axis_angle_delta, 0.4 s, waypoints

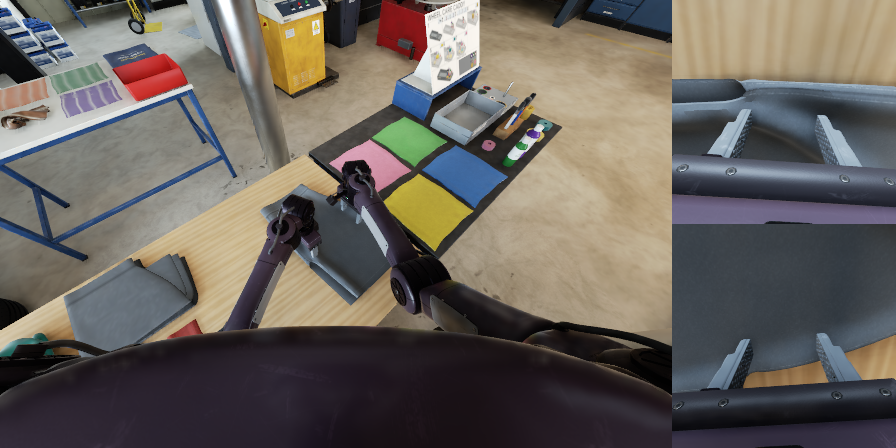R 596 -55 834, 0 0 -100, 75 66 0, 67. L 463 96 837, 0 0 -100, 75 66 0, 67. Base. Head 0 58. Camera 125 1 1521, 53 0 -85, 0 -100 0

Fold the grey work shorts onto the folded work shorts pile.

right position: 0.0 0.0 -1.3; rotation: 0.63 -0.72 0.29 0.1
left position: 0.0 0.1 -0.9
base: 0.0 0.0 0.0
